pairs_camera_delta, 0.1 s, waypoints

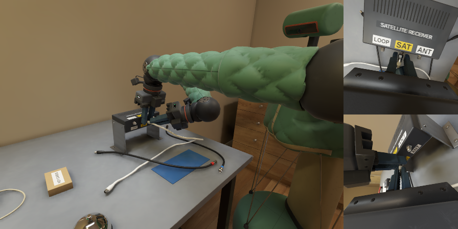R -68 27 712, -93 22 29, 36 60 71, 6. L -98 23 730, -20 88 43, 70 -17 69, 19. Camera 383, 2 -95 -32

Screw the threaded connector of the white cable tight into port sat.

R: position x=-1 y=+0 z=+1 rotation rx=+0.0 ry=+0.2 rz=+0.2 grip=-6 | L: position x=-2 y=+1 z=-2 rotation rx=+16.8 ry=+5.6 rz=-15.6
